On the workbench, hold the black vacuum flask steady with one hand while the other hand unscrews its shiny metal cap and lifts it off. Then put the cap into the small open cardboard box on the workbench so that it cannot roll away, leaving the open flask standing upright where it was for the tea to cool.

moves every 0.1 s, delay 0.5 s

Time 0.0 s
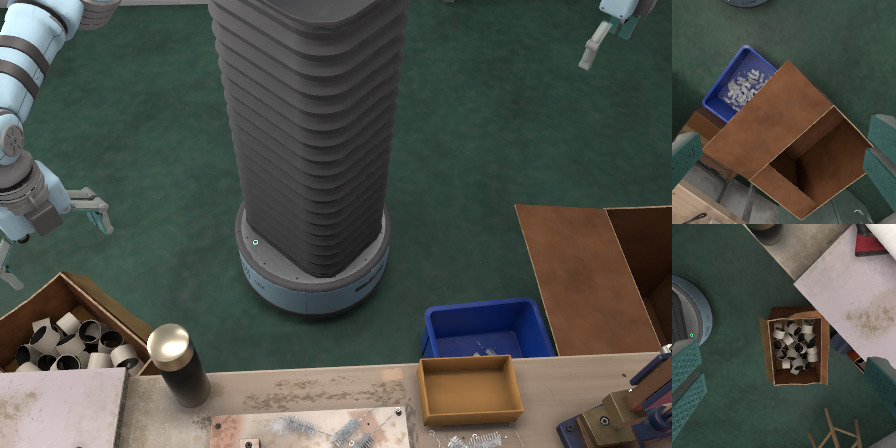C555 R402682359500600500434500425120e417616417 L621682474500600500567500575120e578643512

hold
R500503500499500500500
R501509499498499500500
R501521498497498499500
R502533497495498497500
R502544499493499496500
R503551502492499495500
R506556506491500493500e485523512
R507556510490502492500e486521513
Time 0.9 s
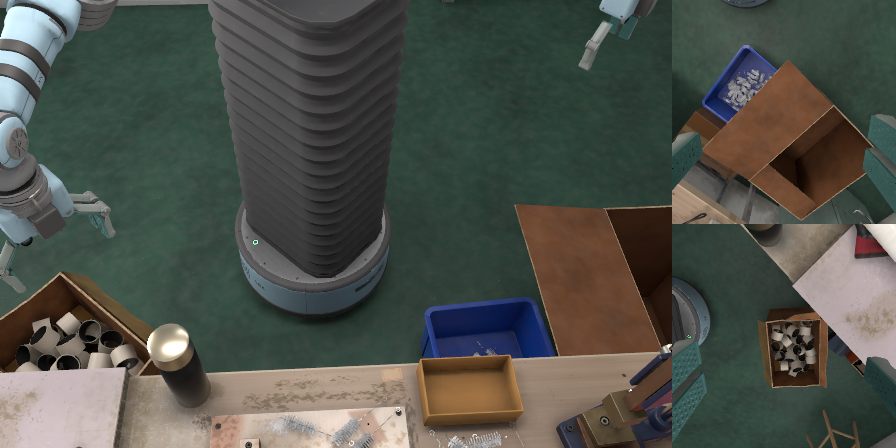C555 R403685359500600498434499425120e416617417 L621682474500600500567500575120e578643512

R510554512487503491500e484520515
R515550513485505490500
R522542510482507489500
R528531506480508489500 L500500501
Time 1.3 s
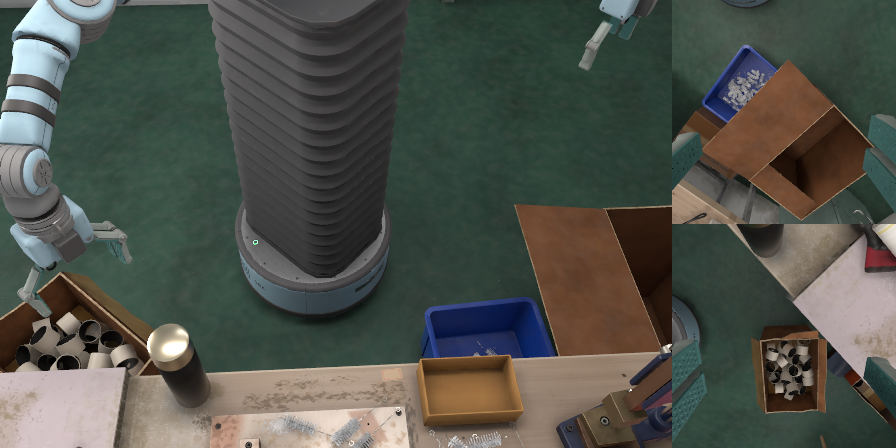C555 R404705359507599489435495424120e411624420 L621682474500600500567500575120e578643512

R531518503478510489500
R533504499478511488500
R533493496478512488500
R531484495479513488500
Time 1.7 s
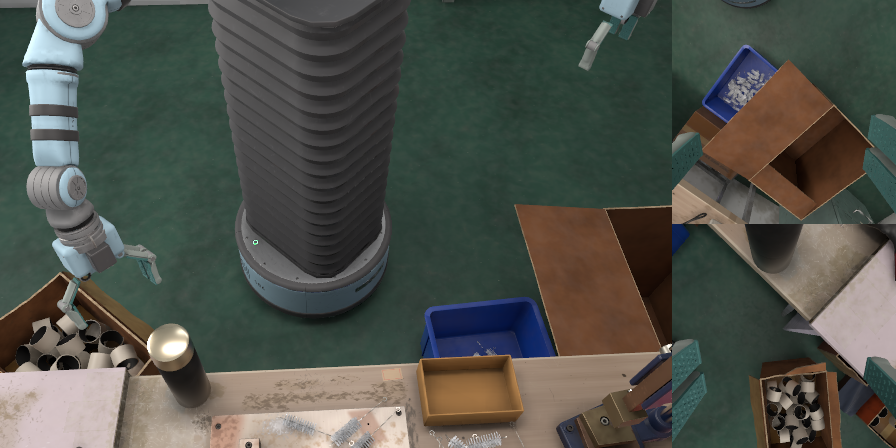C555 R410727364518594469430490429120e405633427 L621682474500600500567500575120e578643512

R529476495479515488500
R524471496480516488500
R518467499482517488500
R514464501483518488500
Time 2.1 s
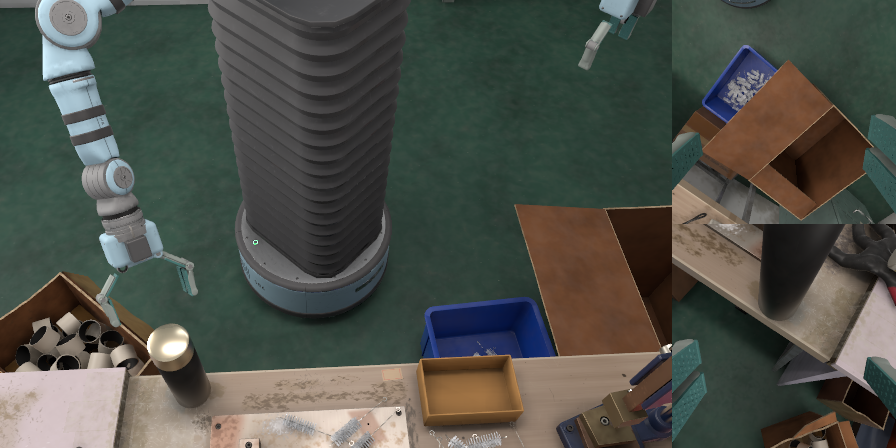C555 R423733365524575438418482446120e399642436 L620682474500600500567500575120e578643512

R509466504484517489500
R504469506487516490500
R501477506490513492500
R500486504493508496500
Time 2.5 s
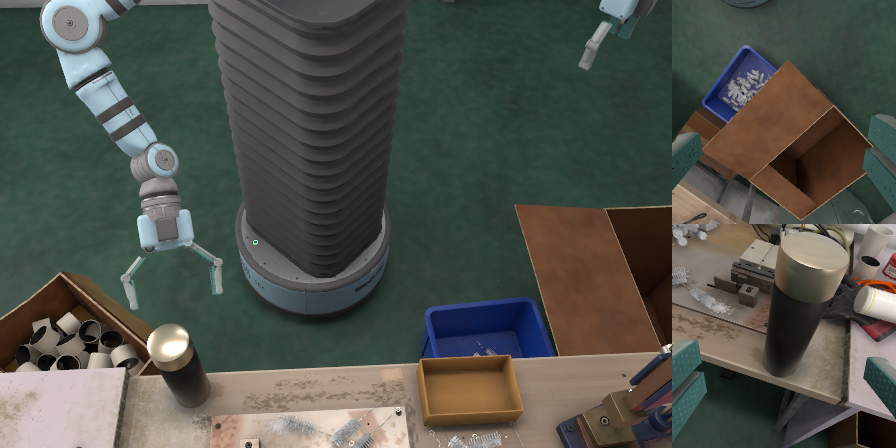C555 R434722363517549415405485472120e397648441 L621682474500600500567500575120e578643512

R499492503496505498500
hold
hold
hold
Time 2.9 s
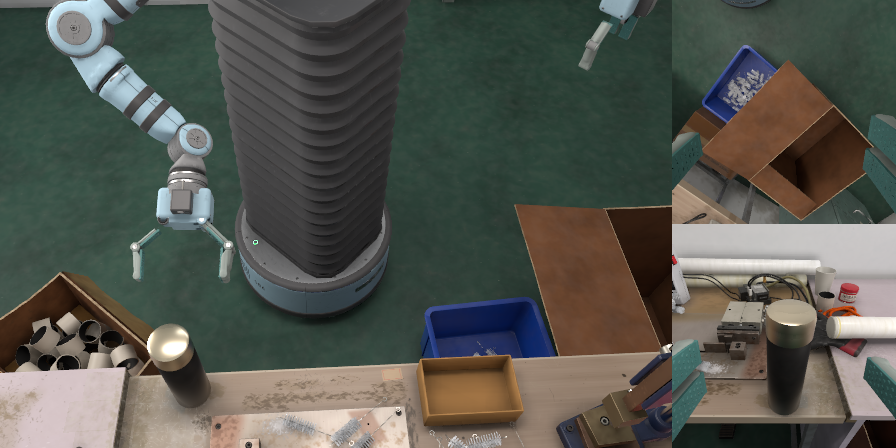C555 R437708365500530405400497499120e397652444 L621682474500600500567500575120e578643512

R500502500 L500502500
R500507500e500506500 L500507500e500508500
R499514501e499512498 L500515500e500516500
R500522501e499520499 L500522500e500522500
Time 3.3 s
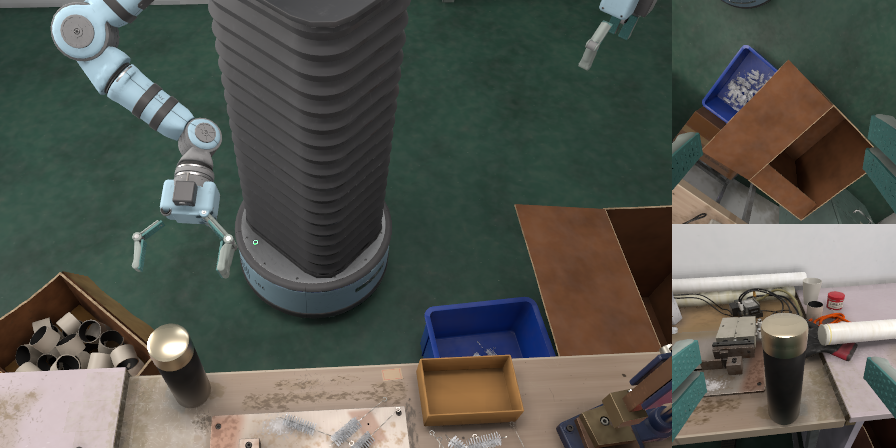C555 R437705366495526404400500505120e398655446 L621682474500600500567500575120e578643512

R501527500e501527503 L500526500e500525500
R500527499e501528503 L500526500e500526500
R500524500e500524501 L500523500e500523500
R500522500e500522500 L500522500e500522500
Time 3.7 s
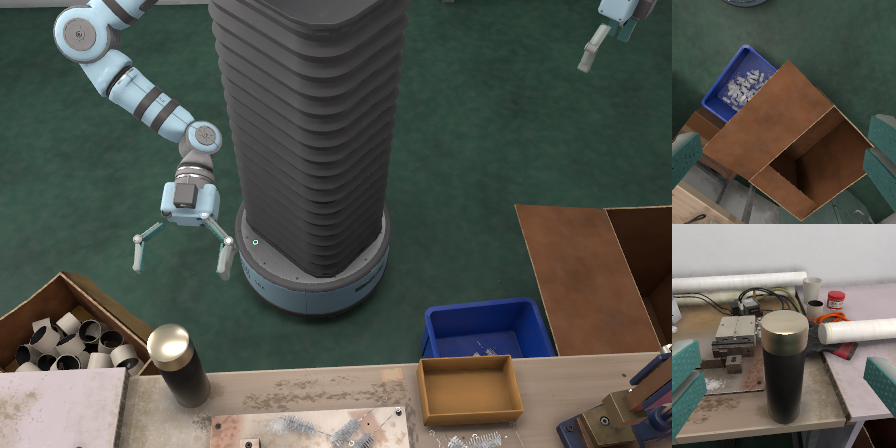C555 R437708366495526404400500505120e398657447 L621684474500600500567500575120e578644512

R500521500e500521500 L500521500e500522500
R500521500e500520499 L500521501e500521500
R500520500e499519499 L500520500e500521500
R500521500e500520499 L500521500e500521500
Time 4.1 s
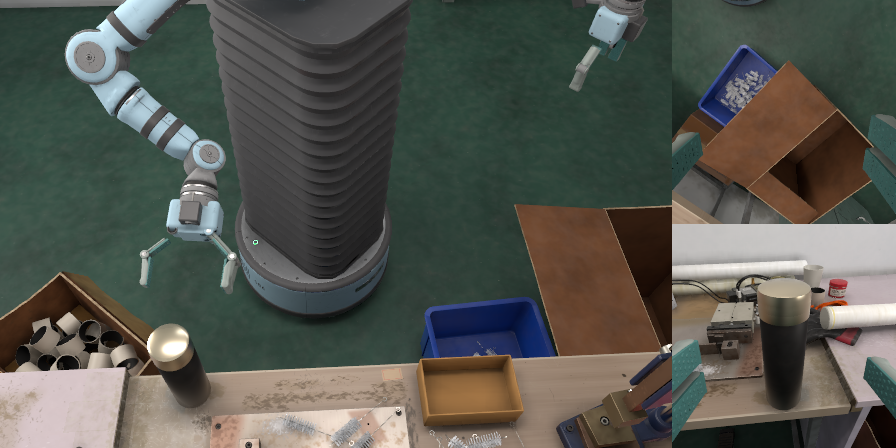C555 R437719366495526404400500505120e398668448 L621695474500600500567500575120e578654512

R500517501e499516497 L500517500e500519500
R500512501e498509493 L500512501e501515500
hold
L500501500
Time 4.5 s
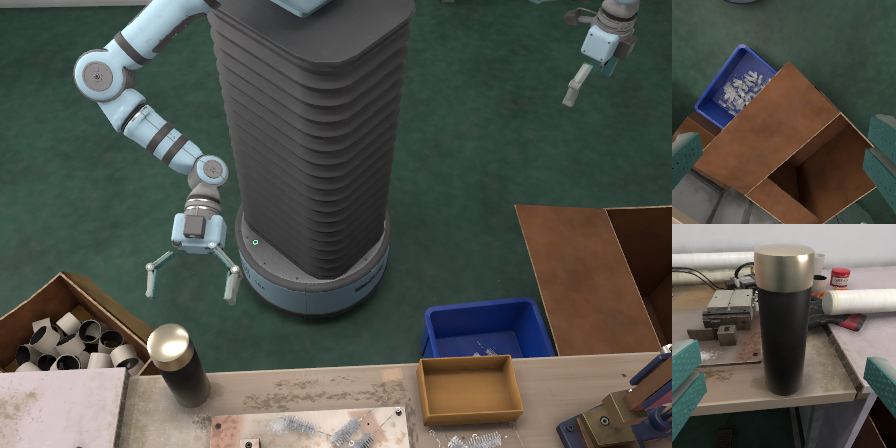C555 R437729366495526404400500505120e398678448 L620705474500600500567500575120e578664512

L500500500
hold
hold
R500502493
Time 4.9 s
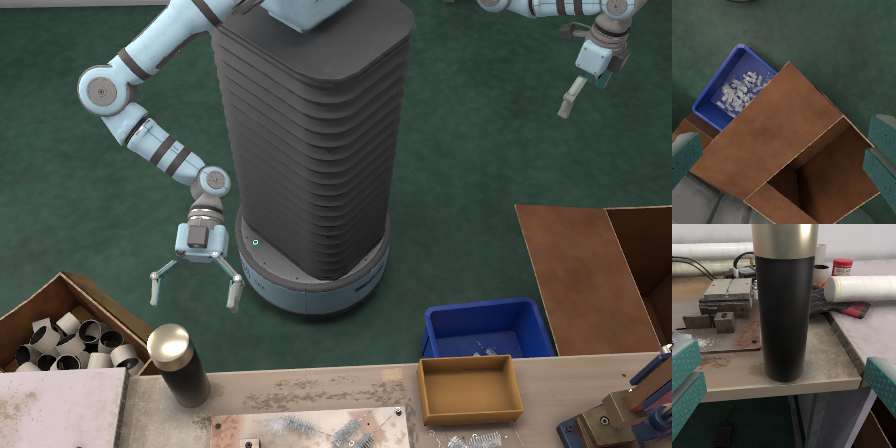C555 R437736366495526404400500505120e398685447 L620712474500600500567500575120e578673512

R499504485
R498506475
R498507467
R498506464
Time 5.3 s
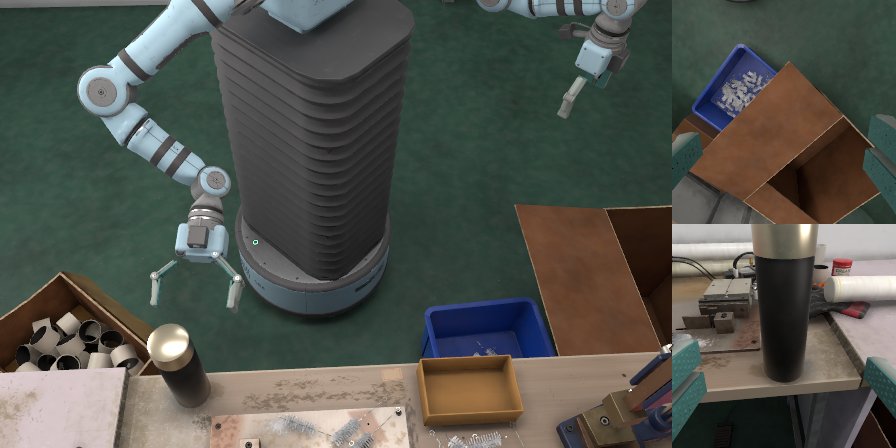C555 R437735366495526404400500505120e398685446 L620712474500600500567500575120e578673512

R498505464501500500492
R498504469
R498502474500500499474
R498501480
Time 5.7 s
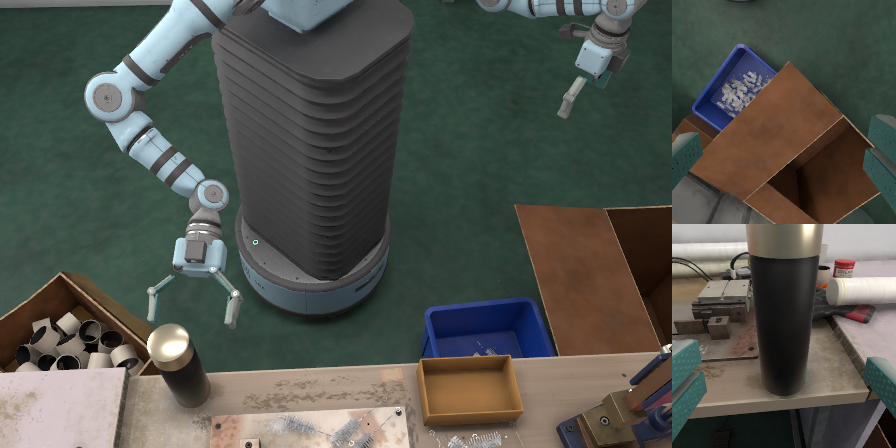C555 R437737358495525403400500505120e400688445 L620712474500600500567500575120e578673512

R499501487501500500462
R500500493
R500499497
hold
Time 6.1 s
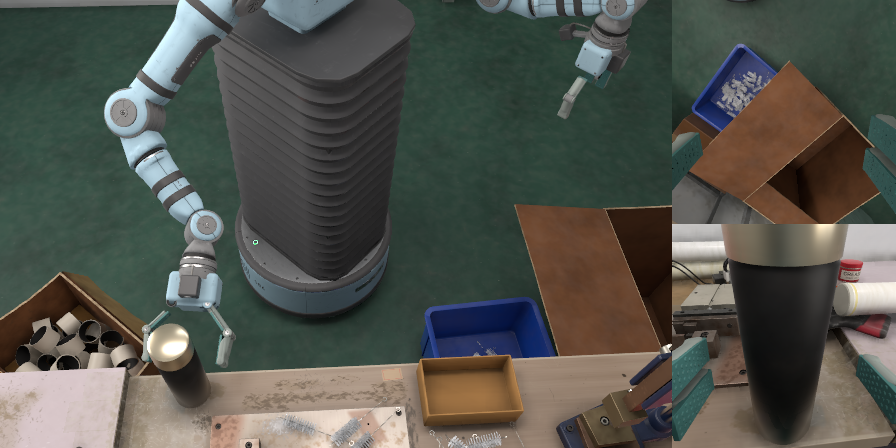C555 R436739342495526404400500506110e408695442 L621712474500600500567500575120e578673512

R500500500
hold
R500500500499500500483
hold
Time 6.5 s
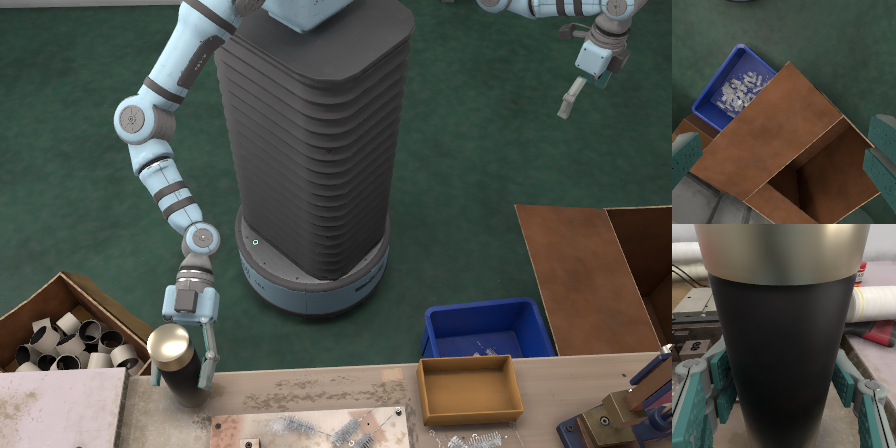C555 R435740337494526404400500506067e412697440 L620712474500600500567500575120e578673512

R500500500500500500500
hold
hold
hold
hold
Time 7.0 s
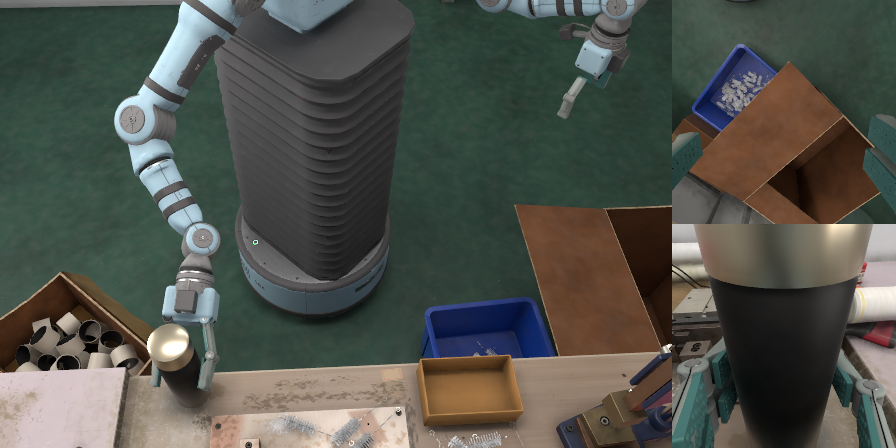C555 R435739337495526404400500506064e412698440 L620712474500600500567500575120e578673512

hold
hold
hold
R499497500
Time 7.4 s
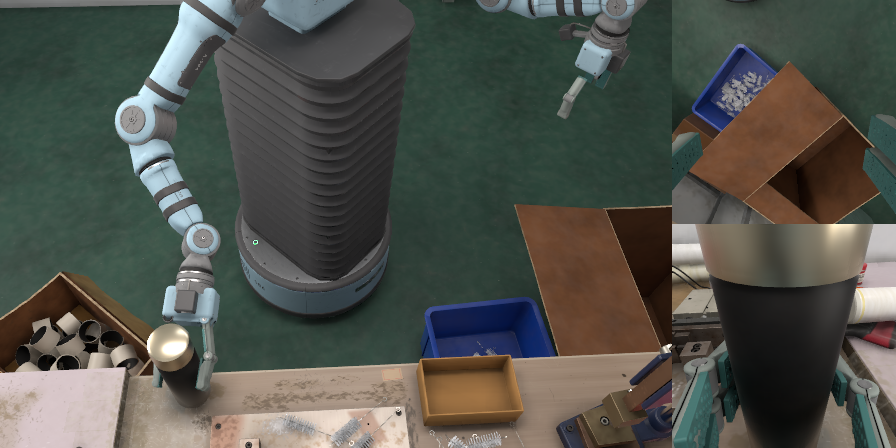C555 R436739337495526403400500506061e412698440 L620712474500600500567500575120e578673512

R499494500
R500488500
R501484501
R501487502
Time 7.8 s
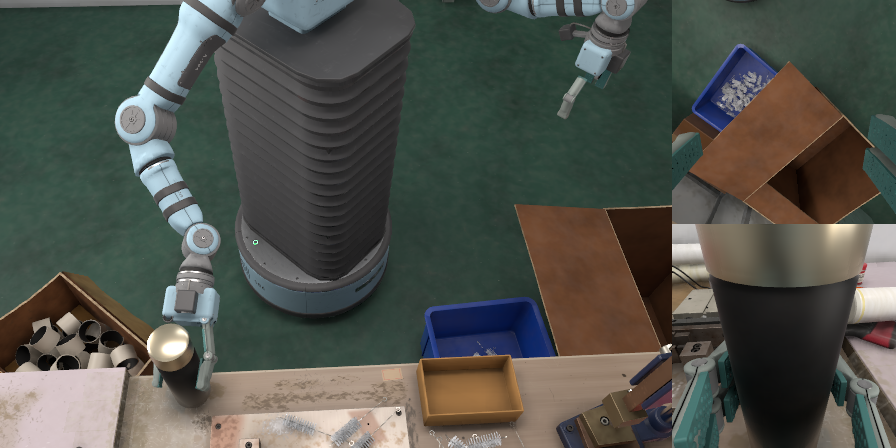C555 R436739337495526403400500506061e412698440 L621712474500600500567500575120e578673512

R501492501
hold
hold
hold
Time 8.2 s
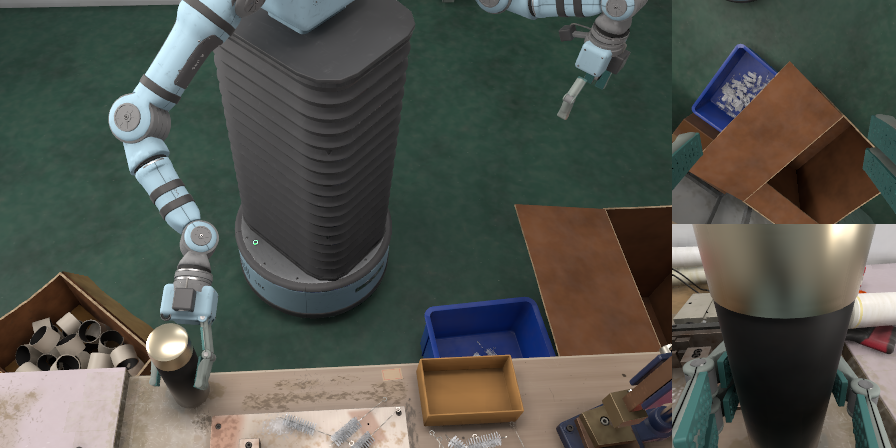C555 R435736337495526404400500506062e411695439 L620712473500600500567500575120e578673512

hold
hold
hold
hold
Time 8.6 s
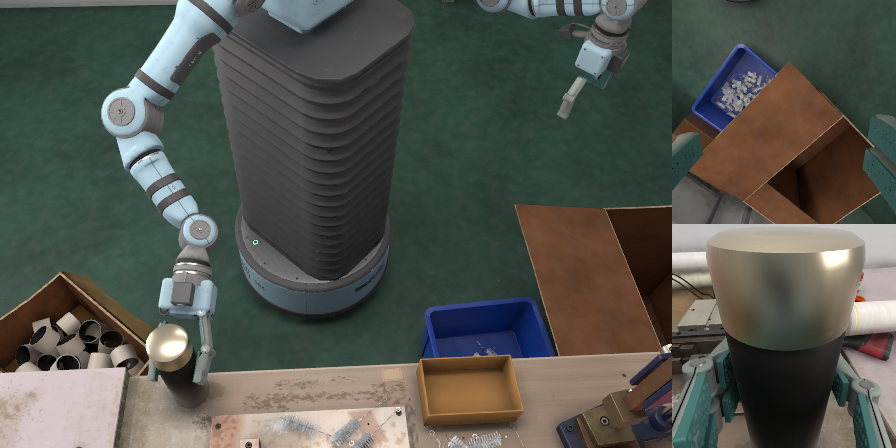C555 R435733337494526404400500506063e409692438 L620712474500600500567500575120e578673512

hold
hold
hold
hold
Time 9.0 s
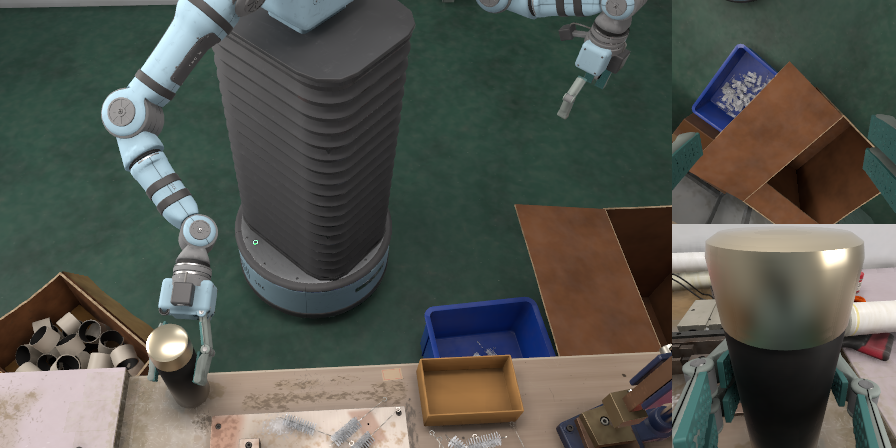C555 R435733337494526404400500506061e409692438 L620712474500600500567500575120e578673512

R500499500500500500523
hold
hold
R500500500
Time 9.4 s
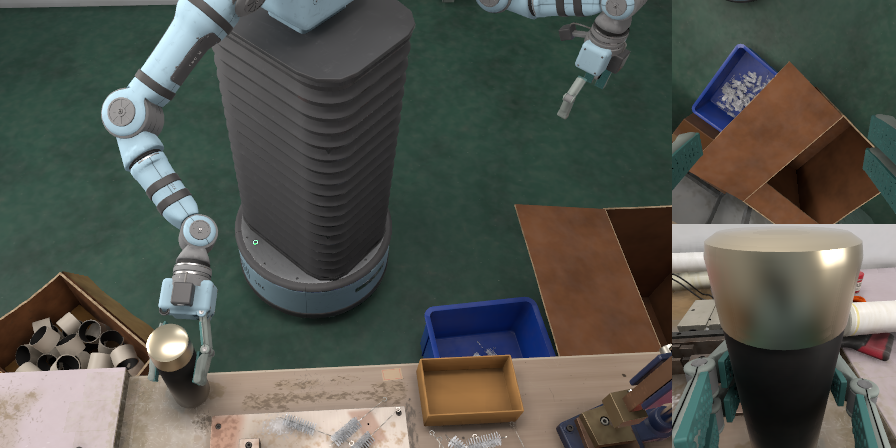C555 R435733337495526404400500506061e409692438 L620712474500600500567500575120e578673512

hold
hold
R500501500
R500504500
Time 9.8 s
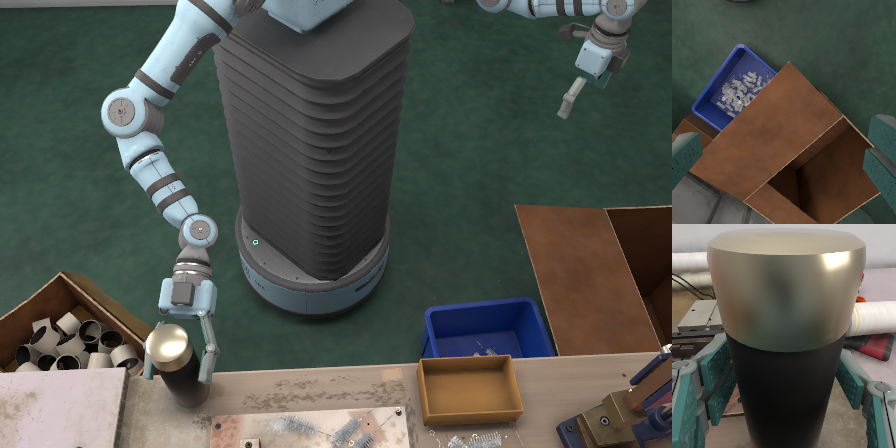C555 R435733337495526404400500506084e409692438 L621712474500600500567500575120e578673512

R500508500
R500513501
R500512501500500500495
R500509501
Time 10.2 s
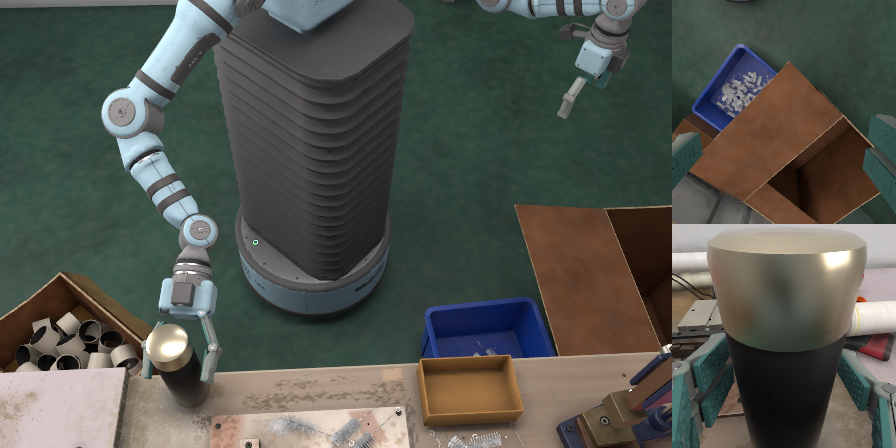C555 R435733337495526404400500506084e409692438 L620712474500600500567500575120e578673512

R500505501
R500502500
hold
hold
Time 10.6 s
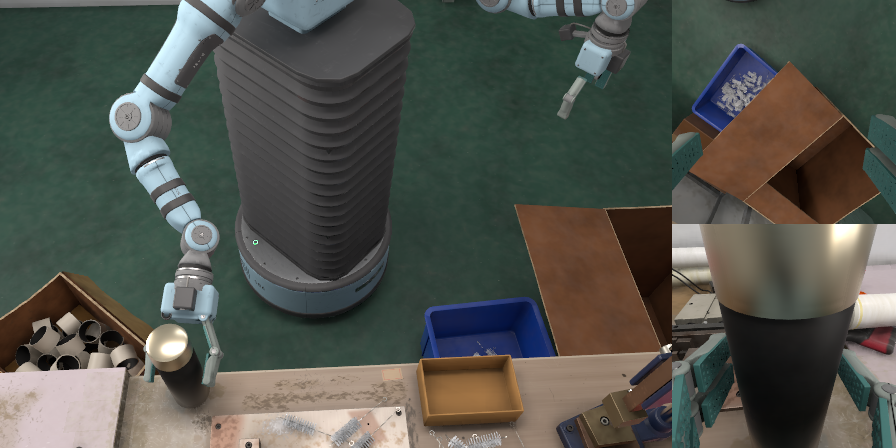C555 R435738337494526404400500506084e411695439 L620712474500600500567500575120e578673512

R500500501500500500483
hold
hold
R500499500
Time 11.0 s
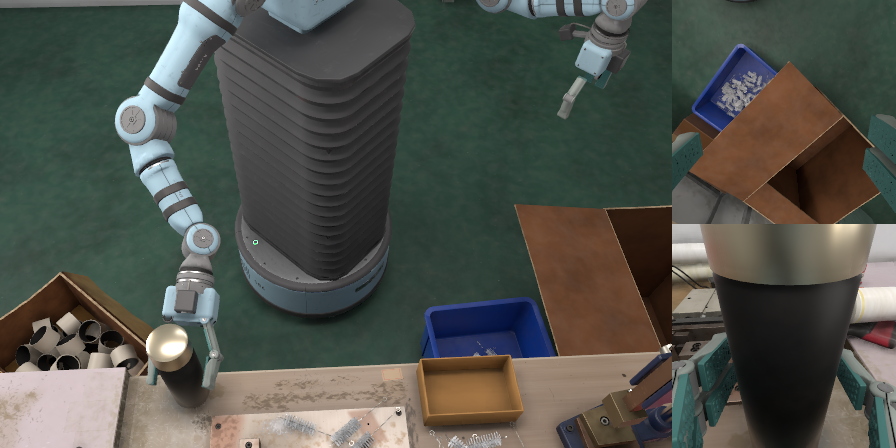C555 R435740337494526404400500506079e412698440 L620712474500600500567500575120e578673512

R500499500500500500487
hold
hold
hold
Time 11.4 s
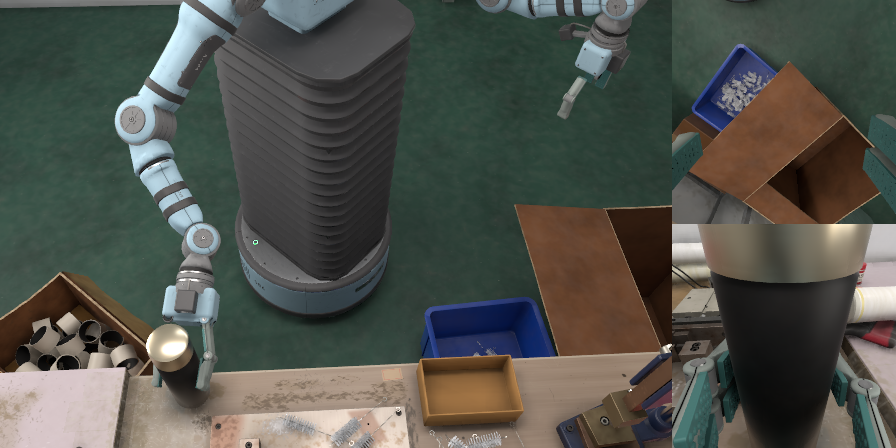C555 R435740337494526404400500506062e412698440 L620712474500600500567500575120e578673512

hold
hold
hold
hold
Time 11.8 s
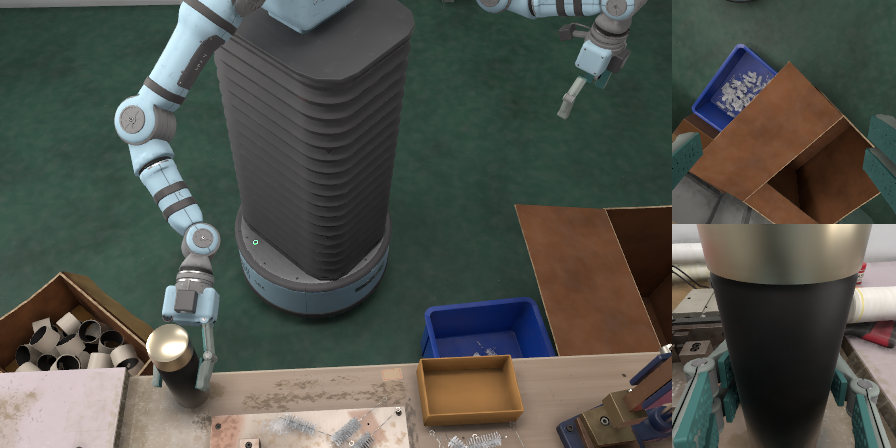C555 R435740337494526404400500506061e412698440 L620712474500600500567500575120e578673512

R500497500
R500493500
R500488500
R500485501
R500485501
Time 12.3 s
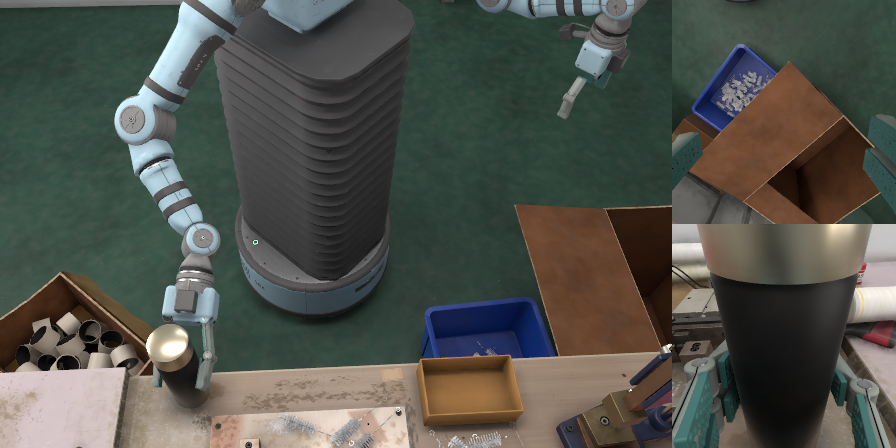C555 R435740337494526404400500506060e412698440 L620712474500600500567500575120e578673512

R501489501
R501493501
hold
hold
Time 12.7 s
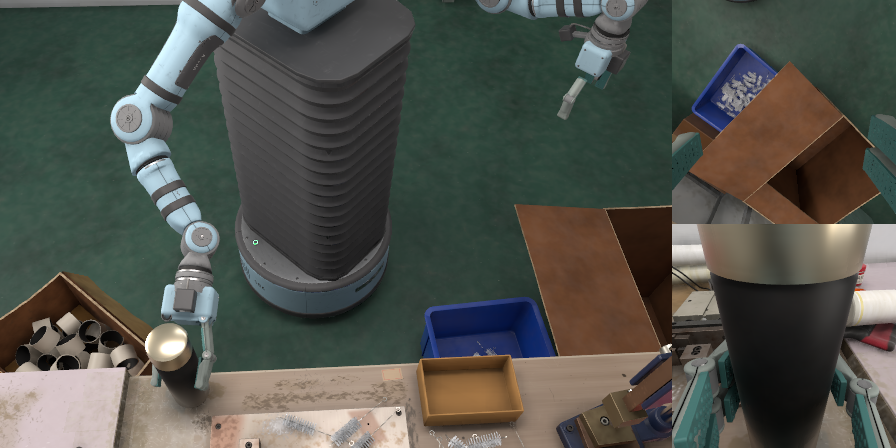C555 R435738337495526404400500506060e411696439 L620712473500600500567500575120e578673512

hold
hold
hold
hold
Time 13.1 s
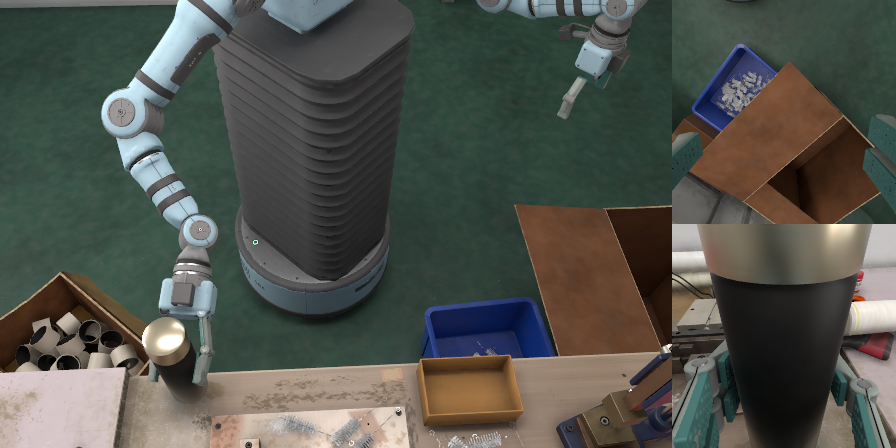C555 R435734337494526404400500506060e409692438 L620712474500600500567500575120e578673512

R500497501
hold
hold
hold
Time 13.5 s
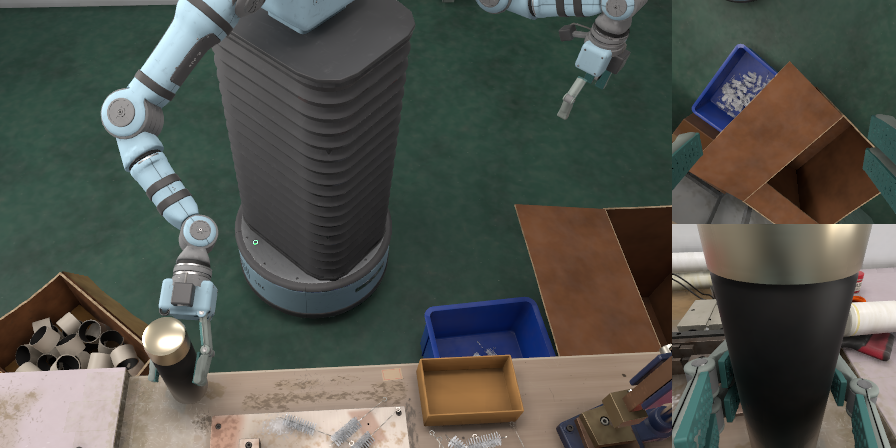C555 R435733337494526404400500506060e409692438 L620712473500600500567500575120e578673512

R502498505500499500500 L500500501500502500500
R505497510500497500500 L500499501500504500500
R509496518499494501500 L500498500500507500500
R514496524499491501500 L500498500500511500500
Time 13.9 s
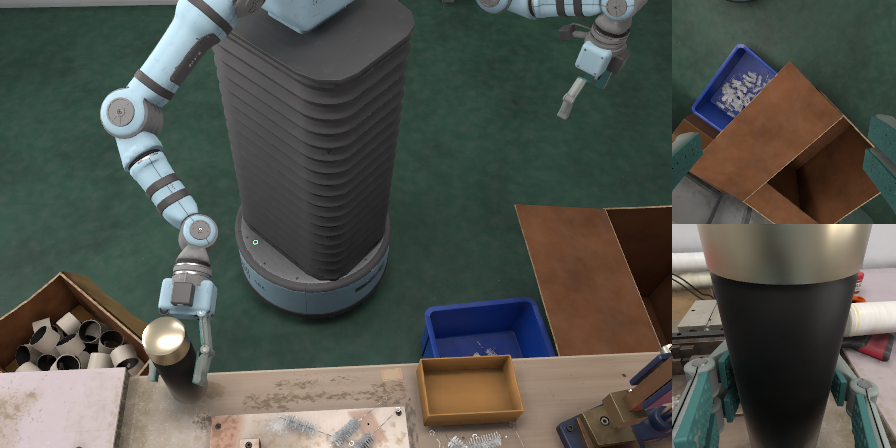C555 R435733337495526404400500506060e408691437 L620712473500600500567500575120e578673512

R523497530500488500500 L500498500499514500500
R532499535501485500500 L500497500499517500500
R539500536501484500500 L500497499500519500500
R543500532501483499500 L500497499500519500500
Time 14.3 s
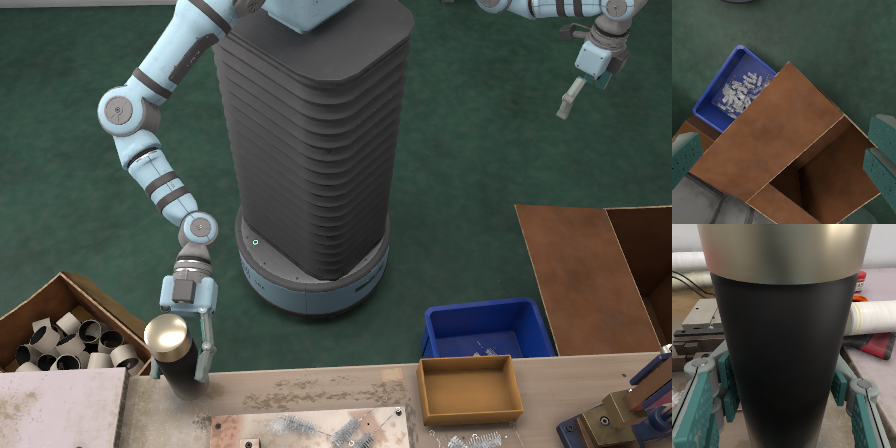C555 R436733339497526403400500504060e407690438 L620712473500600500569500573120e578673512

R547500528501483499500 L500497499500519500500
R549501525500483500500 L500496499500519500500
R551500524500483500500 L500496498499520500500
R550500524501483500500 L500497499499519500500
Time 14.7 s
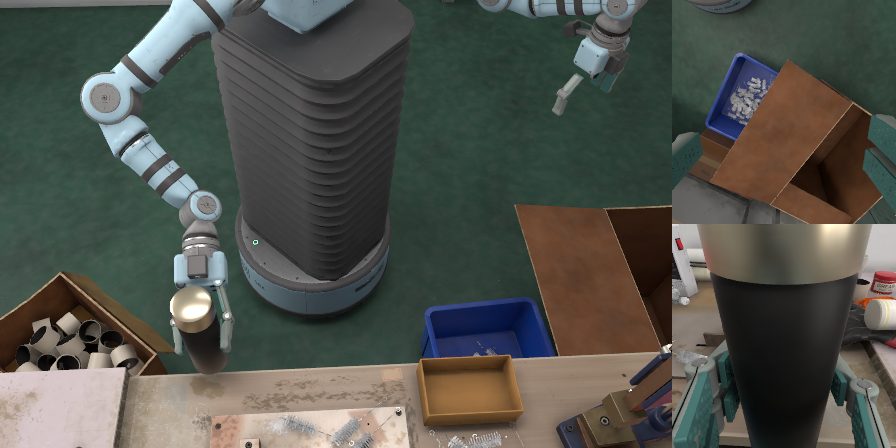C555 R446732352513526404401500487060e401683439 L620711473500600500582500557120e578672512

R551501524501483500500 L500497499500519499500
R550501524501483500500 L500497499500519499500
R548499525501483500500 L500497499500519500500
R546498525501483499500 L499497499500519500500
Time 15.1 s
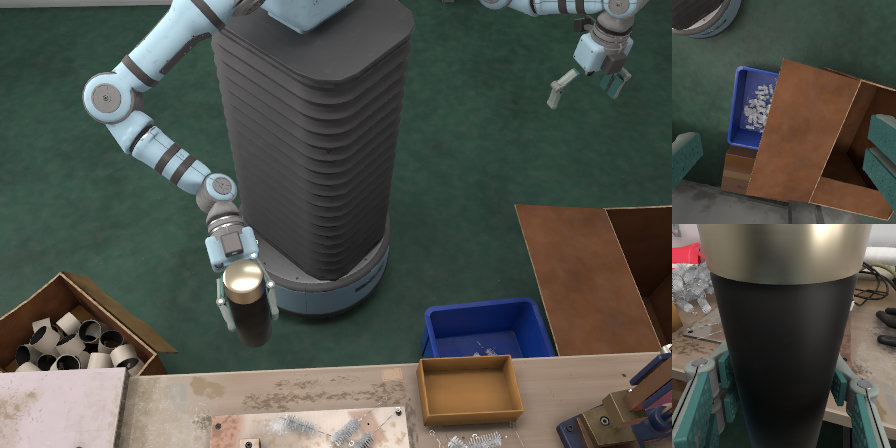C555 R465733364535527410407500463060e401688444 L620709472500600500595500530120e578670511

R542497523500485499500 L499496499500519500500
R538496521500486499500 L500497499500519500500
R535496519500487499500 L500497499500519500500
R532497517500488499500 L499496499499519500500
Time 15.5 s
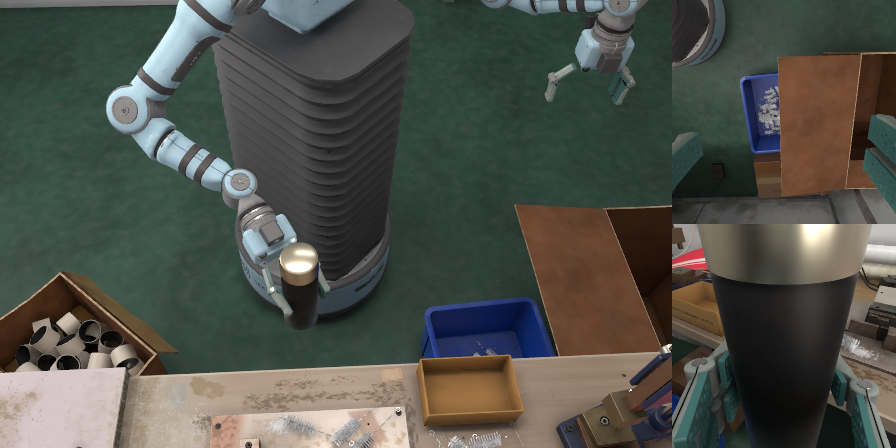C555 R487735373555528421418499443060e407700450 L620708471501600500600499500120e578669510

R532498518500488499500 L499496499499519500500
R534499520501487500500 L499497499500519500500
R539499524501486500500 L499497499500519500500
R541498526501484499500 L500497499500518499500
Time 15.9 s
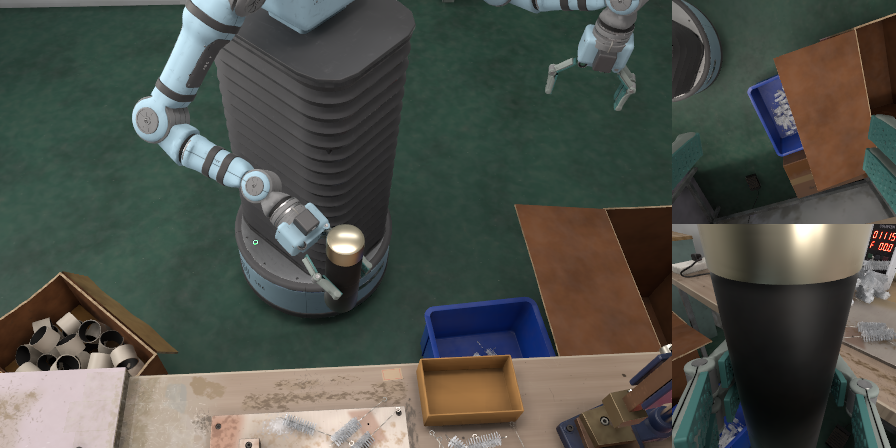C555 R505735383570528434432499427060e415710454 L620707470500600500596500471120e578667510

R545497529500483499500 L500496499500519499500
R546497531500482499500 L499496499500520500500
R545497532501482499500 L499497499500519500500
R546496533501482499500 L499497499500519500500
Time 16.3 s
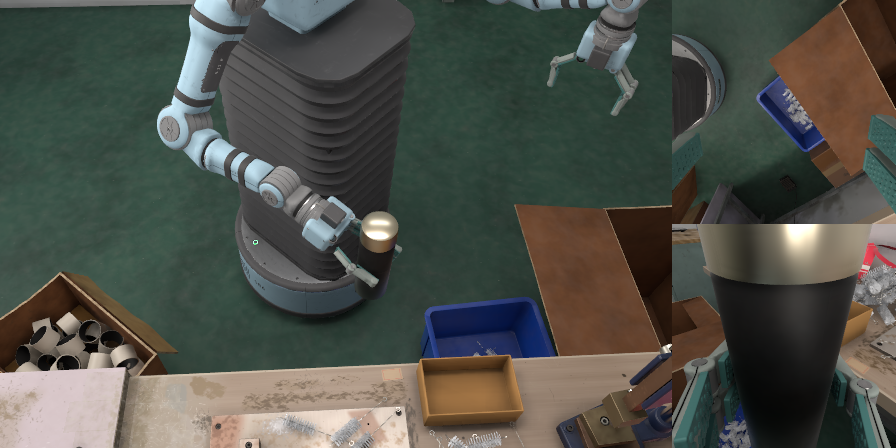C555 R520735390580528447445499416060e425716457 L620706469500600499583500444120e578666509

R546496533500482499500 L499496499500519500500
R544497532500483499500 L499496499500519500500
R543498533500483500500 L499497499500519500500
R542497533501483500500 L499497499500518499500
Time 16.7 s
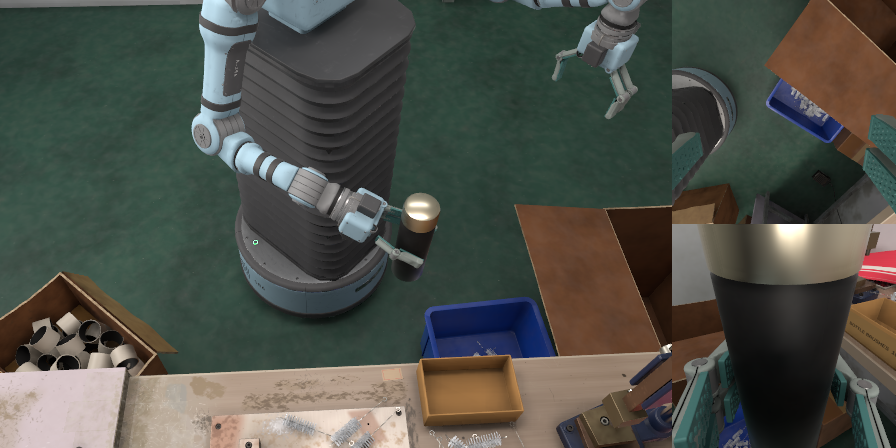C555 R539736402590527467466500406060e441722460 L619704468501600499562499422120e577665509

R542497534501483500500 L499496499500519499500
R542498534500483499500 L498496498500519500500
R543498534500484499500 L495497495500520500500
R542497533500484500500 L491498491500522500500
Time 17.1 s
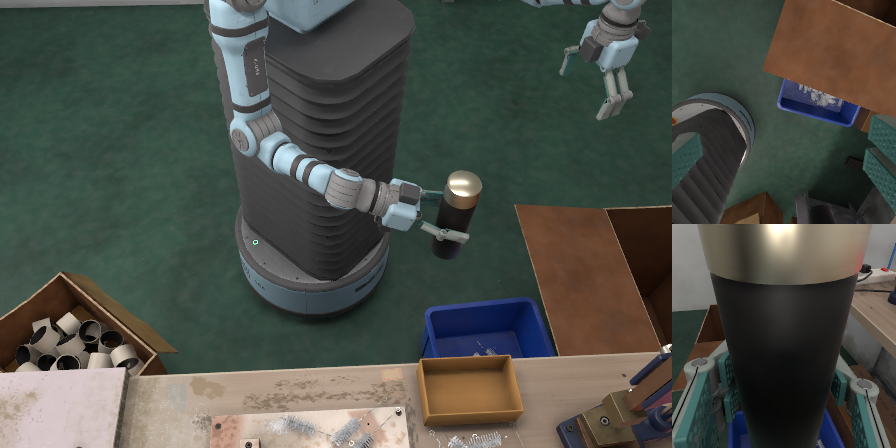C555 R560736416596526492491500400060e460724461 L619703468500600499536499407120e577663508

R539497533500484500500 L485499485500524500500
R534497530500486500500 L480500480500525500500
R526496525500489501500 L474500476500527501500
R519495521500491501500 L470500474500527501500
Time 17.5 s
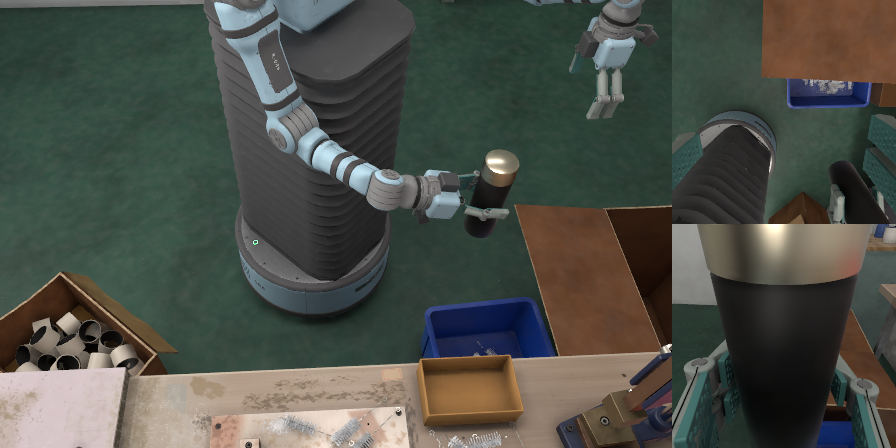C555 R579736430595526516517500401060e478720461 L619702467501600499507499400120e577662508

R511495513500495500500 L473500478500523500500
R506496507500497500500 L477500482500519500500
R502497504 L484500489500513500500
R501498502 L491499494500508500500
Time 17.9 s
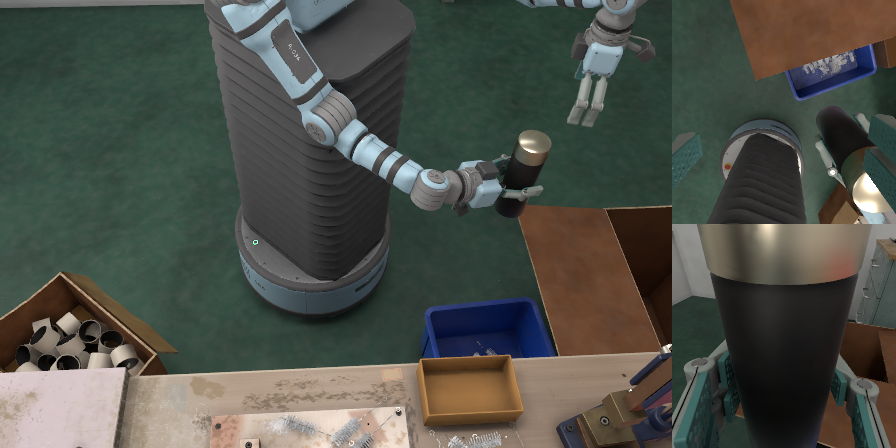C555 R596736444589525537539500408060e496709457 L613702460501600499472499404120e574660504

L496500497
hold
hold
L499499501
